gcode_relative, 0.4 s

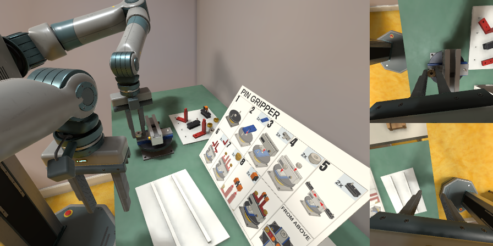R 486 -218 148, 0 1 -100, -100 -5 0, 64. L 465 121 90, 0 0 -100, 91 42 0, 26. Base. Camera 666 -472 519, -4 84 -55, 100 2 -3

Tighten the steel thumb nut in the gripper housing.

T2 G91 G1 X0.0 Y0.0 Z0.0 A0.0 B0.0 C0.0 S40.8
